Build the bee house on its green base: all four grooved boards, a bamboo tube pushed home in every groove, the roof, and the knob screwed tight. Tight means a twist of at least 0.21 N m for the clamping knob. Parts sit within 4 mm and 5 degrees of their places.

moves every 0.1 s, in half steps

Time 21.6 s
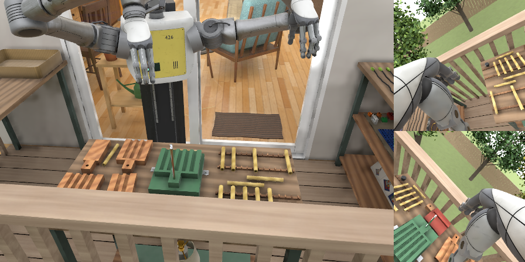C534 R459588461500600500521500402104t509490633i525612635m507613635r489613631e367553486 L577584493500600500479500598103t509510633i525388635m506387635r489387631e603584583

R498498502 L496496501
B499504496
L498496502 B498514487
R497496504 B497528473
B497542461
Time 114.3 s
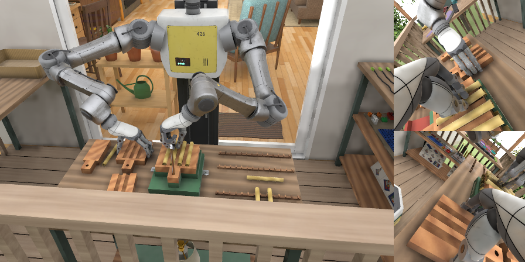C534 R432682483505600500599495489104t508486631i525616633m507611635r489612631e348615547 L474660464500600500599500490000t517458635i526442636m507442636r489456571e564648500

Rt502536505i499483505 Lt501495499i499504499m500503499
Rt502537505i499482505r500495501 L500502500t501492497i499505498m500504498r500500497
Rt502538505m500492501 L500510500t501495499i499503499m500503499
Rt502539504i499481504 L502512502t501492497i499505498m500504498r500500497
Rt502539504m500490501r500493501 Lt501492498r500500497
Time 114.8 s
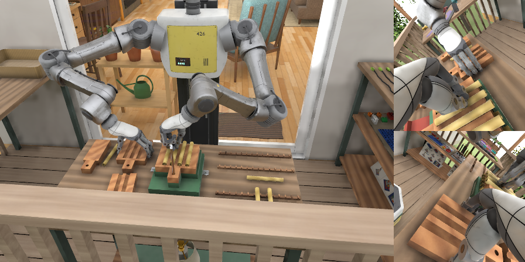C534 R432682483504600500599496489104t508488632i525616634m507612635r488613631e348615547 L474661464500600500599500490000t518455635i526445636m507445635r489456568e564648501

Rt502540504i499480505m499489501 L504506502t501492497r500500497
Rt501539503i499479505m499487501r500491502 L502498502t501492498m499504499r500500497
Rt501540503i499478505 L502494502t501492497r500499497
Rt501542503i499477505m500486501 Lt501492498
Rt501543503i499476505 Lt501493498r500499498
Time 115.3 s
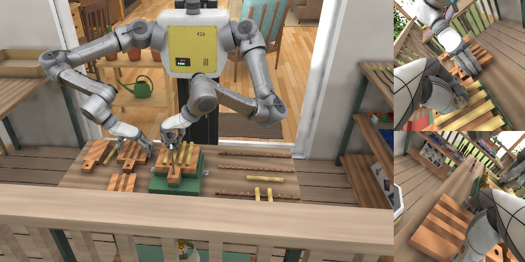C534 R432682483504600500599496489104t509489632i525615634m506613635r489613631e348615547 L474661464500600500599500490000t518454634i526445636m507446635r489456564e564648500

Rt501544503m500485501 L502496502t501493498r500499498
Rt501545502i499476505r500490502 Lt501493497
Rt501546502 Lt500497499i499503500m500501500
Rt501546502 Li499502499r500500503
Rt501546502 L504496502t501492497i498505498m500503498r500501503
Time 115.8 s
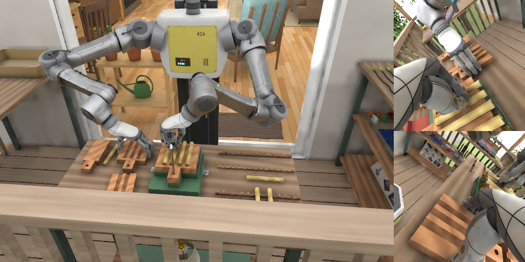C534 R432682483504600500599496489104t509489632i525615634m507613635r489613631e348615547 L474660464500600500599500490000t518455635i526445636m507446635r489455563e564648500

Rt501546502 Lt501492497m500503498r500500501
Rt501546502 Lt500497499i499502499m500500499r500500501
Rt501546502 Lt500496499r500500502
Rt501546502 Lm500501500r500501502
Rt501546502
Rt501546502r501490502
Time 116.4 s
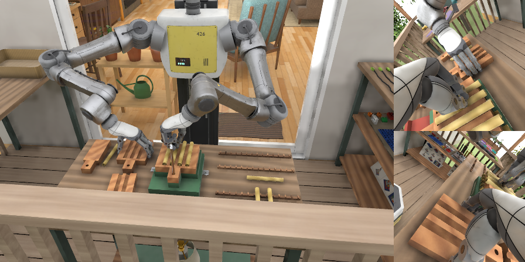C534 R432682483504600500599496489104t509489632i525615634m507613635r489613631e348615547 L474660464500600500599500490000t518455635i526444636m507446635r489456566e564648500

Rt501546502 Li499504499m500502499
Rt501546502 Lt500497499m500501499
Rt501545502m499484501 Li500503499r500500501
Rt501545502
Rt500545502 Lr500500502
Rt500545502 Lt500496499i499502499
Rt500545502
Rt500545502
Rt500545502 Lr500500499
Rt500545502
Rt500545502r500489502
Rt500545502
Rt500545502 Lr500500501
Rt500545502
Rt500545502
Rt500545502
Rt500545502
Rt500545502i499477505
Rt500545502
Rt500545502m500484501
Rt500545502
Rt500545502
Rt500545502
Rt500545502
Rt500545502
Rt500545502
Rt500545502
Rt500545502
R502492502t500545502 L502494502t500497499m499500500
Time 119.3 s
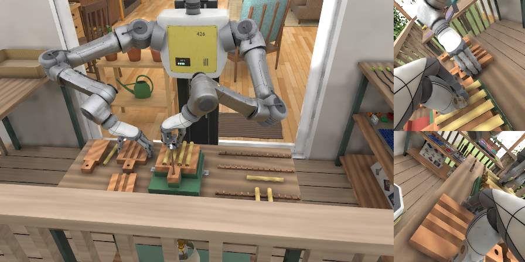C534 R432682483504600500599496489104t509489632i526615634m507613635r489613631e348615547 L474660464500600500599500490000t518455635i526444635m507446635r489456568e564648500

R506470501t500545502 L502482502t499502499i500497500m500496500r500500501
R513442494t500545502 L514476498500492500500t500501500i499499500m500497500r500501503
R531418486t500544502e513468470 L547482490500474498500t499506500i500495500m500494500e530512515
R548408476t500544502 L582496482500456498500t499508500i500493500m500492500
R559408471t500544502 L602506478502446500500t498511500i500490500m500490500r500500501
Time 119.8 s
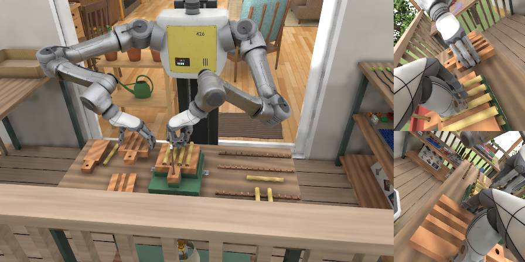C534 R437668480504600500599496489104t509489632i526615634m507613635r489613631e350608542 L482658462501600501600499506003t517459634i526440635m507439635r489457571e570649503

R560412467t500544502 L606510473502442500500t498510500i500490500m500491500
R560416467t500544502 L606514473502440498500
R562416466t500544502 L604518476500440496500
R564418466t500544502i498478505 L604520478500442498500t500501500
R564420466t500544502 L604524476500442498500e544530549
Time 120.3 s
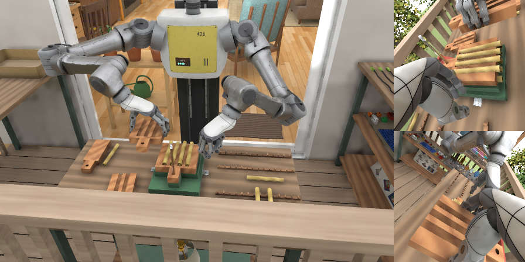C534 R453647471504600500599496489104t509489632i526615634m507613635r489613631e360602528 L509662455500600502583498556023t515469634i526430635m507430635r489457571e588655514

R566420464t500544502r500488503e555466441 L604528476502442498500e536530548
R568426462498502500500t499544502 L602530476502442496500
R573440457t499544502 L602528476502442496500
R574460459t499544502r500490502 L600530476502444496500
R564478466t499544502 L600530476500444498500
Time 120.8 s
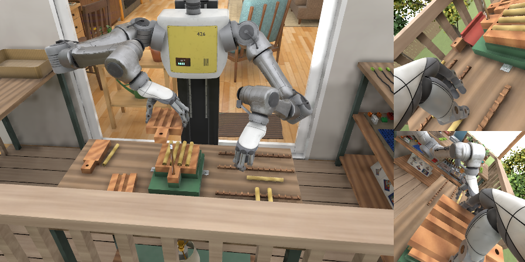C534 R471631460503600500599497489104t509489632i525616634m507613635r489613631e376594513 L536670448500600504544496590023t515469634i526430635m507430635r489457571e597661526

R544490477t499544502 L592528477500448496500
R519496490t499543502 L573520483500458496500
R504496500t499543502 L547512490500470496500
Rt499543502m500483501 L522504495500486498500
Rt499543502
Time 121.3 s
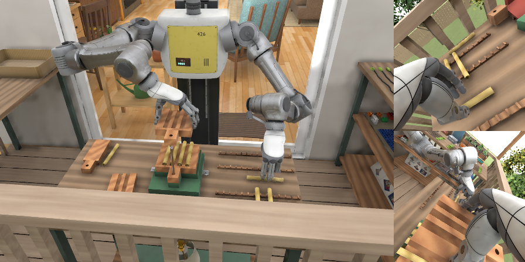C534 R477630457503600500599497489104t509489632i525616634m507613635r489613631e382594509 L553675444500600505513496599023t515469634i526430635m507430635r489457571e600663531

Rt499543502
R498496502t499543502
Rt499543502
Rt499543502
R496496502t499543502 L496496502
R494496503t498543502 L494496503
Rt498543502
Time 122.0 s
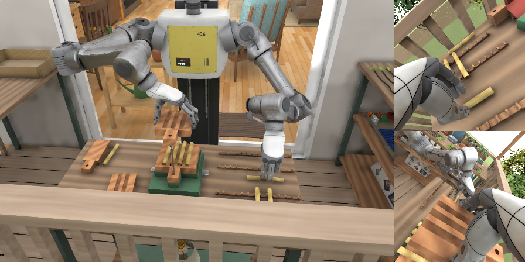C534 R477630457504600500599496489104t509489632i525616634m507613635r489613631e381594509 L552675444500600505513495599023t515469634i526430635m507430635r489457571e600663531

Rt498543502
Rt498543502
Rt498543502
R500498504502500500500t498543502i499478505
R498502504504500500500t498543502
R498506504504500498500t498543502
R498506502t498543502
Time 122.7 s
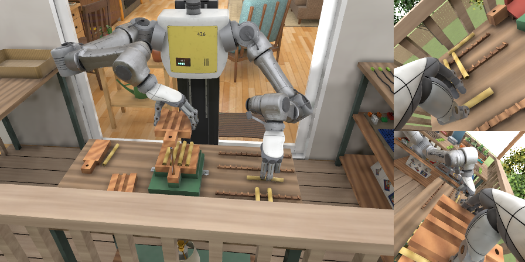C534 R477632457504600502599496488104t509489632i525616634m507613635r489613631e381595509 L552675444500600505513495599023t515469634i526430635m507430635r489457571e600664531

R500508502t498543502
R500512502t498543502
R498512504t498543502
Rt498543502
Rt498543502
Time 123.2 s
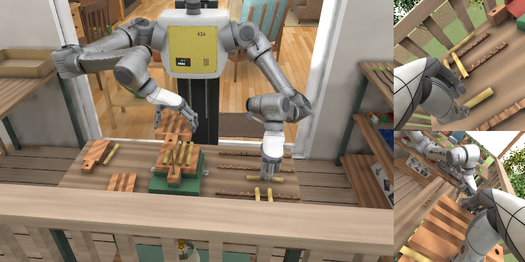C534 R477634457505600502599496488104t509489632i525616634m507613635r489613631e381597510 L552675444500600505513495599023t515469634i526430635m507430635r489457571e600664531

R500494502t498543502
R500496502t498543502 Lt500499500i500501500
R500510502t497543502 L500506502t500498500
R498532502t497543502r501489502 L500518502t501493498i499503499m500502499r500500498
R498558502t497543502e502534500 L498526502500498500500t500498500i500502500m500501500r500499500
R498578500t497543502e504544500 L498526502t500499500i500501500m500499500r500500501
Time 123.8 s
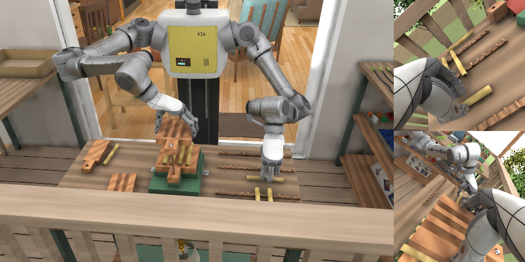C534 R477641457504600502599496488104t509489632i526616634m507613635r489613631e381601510 L552679444500600505513495599016t516465633i525432635m507431634r489456570e600665532

R498584502t497543502e504552502 L498518502t500497500i500501500m500501500r500500499
R498578502500500500500t497543502e502550504 L500508502t500500501i500501500m500501500r500501500
R498558502t497543502 L500500502t500497500i500504500m500504500
R500542502t497543502 Lt500497501m500503501r500500501
R500528502t497543502 Lt501495500i500504500m500504501
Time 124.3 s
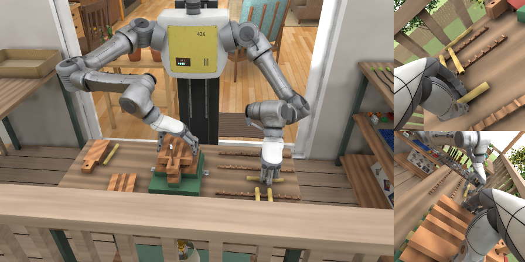C534 R477659457504600502599496489104t509489632i526616634m507613635r489613631e381610511 L552682443500600504513496599013t516463634i526435635m507434635r489457571e599666534

R500522502t497538503i499480505m499484502r500490502 Lt501495500i500505500m500504500
R498510502t498517503i499491503m500493501r500496501 Lt500500499i500501500m500505500
R498500502t500500501i499500500m500500499r500501500 Lt501495498i499502499m500502499
R498498502t500499500i500500499m500501499 Lt501490497i499503498m500502498r500500497
Ri500500499r500501499 Lt501489497
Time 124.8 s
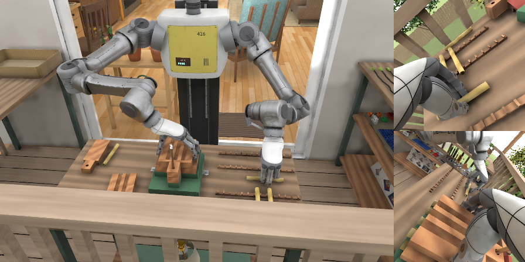C534 R477662457505600502599496489104t508485631i525617633m507614634r489615631e381612511 L552682444500600504513496599010t516462634i525436635m507436635r489457571e599666534

Rt500503501i500501500m500501500r500501499 Lt501491498r500500497
Rt500501501i500502499m500502499r500502498 Lt501492498m500503499r500500497
Rt500497498i500505497m500506496r500506496 Lt501492498r500500497
Rt499493495i500505495m500509494r500508495
Rt499493494i500509492m500506496r500506497 Lt501492498r500499497
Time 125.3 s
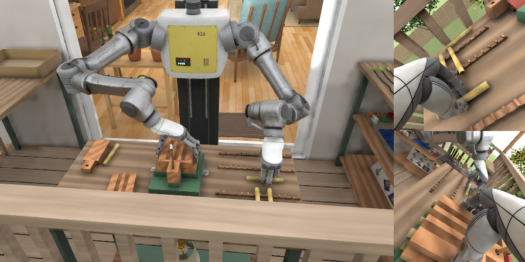C534 R477662457504600502599496489104t508483630i525621631m507621631r489621627e381612511 L552682444500600504513496599009t517461634i526436635m507436635r489457566e599666534

Rt500496497i500505494m500502499r500502499
R500494502t500501500i500501499m500499501
R500474502i500497503 L500496502t501492498r500499498
R500452502i500496504 L500492502
R490450501 L500482502
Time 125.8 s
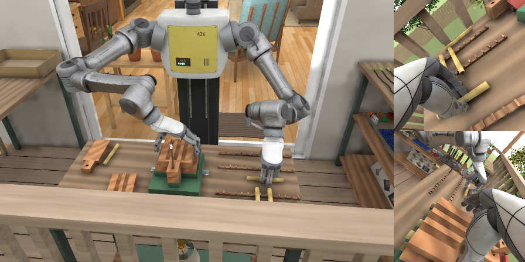C534 R477658457504600502599496489104t508480627i525624629m507622630r489623626e381610511 L552682444500600505513495599009t517461635i526436635m507436635r489455562e599666534

R474468501500498500500t500501501m500498501r500499501 L498470502
R442488501500496502500t500504503i500495502m500495503r500495503 L487462506500506500500
R415496498498494502500t501508505i500492504m500492505r500492505e461496527 L469458510500516500500
R400498486498494502500t501510505i500490505m500490504r500490504e457496531 L443456515500530500500
R398498472498494502500t500503501i500489504m500494502r500489503e474498519 L422454521500542500500
